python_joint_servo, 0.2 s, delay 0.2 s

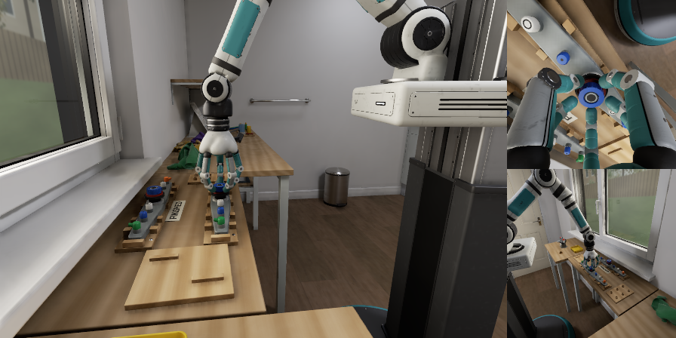R joints -4 42 113 0 25 -95, 534 33 70, 1 0 -100, -16 99 0, 43, tips 0 -30 147, 28 -9 146, 17 24 147, -17 24 146, -28 -9 146. Torso joints 768. Base. Camera 381 732 300, 8 -96 -25, -100 -9 0
arm.servo_j([-0.070, 0.730, 1.971, -0.007, 0.433, -1.656])
arm.gripper.move(0.043)
arm.move_thumb(0.000, -0.030, 0.147)
arm.move_index(0.028, -0.009, 0.146)
arm.move_middle(0.017, 0.024, 0.147)
arm.move_ring(-0.017, 0.024, 0.146)
arm.move_little(-0.028, -0.009, 0.146)
torso.move(0.768)
base.move(0.000, 0.000, 0.000)

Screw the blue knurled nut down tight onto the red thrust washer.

arm.servo_j([-0.070, 0.733, 1.962, -0.007, 0.446, -1.611])
arm.gripper.move(0.034)
arm.move_thumb(0.000, -0.025, 0.147)
arm.move_index(0.024, -0.008, 0.146)
arm.move_middle(0.014, 0.020, 0.147)
arm.move_ring(-0.015, 0.021, 0.146)
arm.move_little(-0.024, -0.007, 0.146)
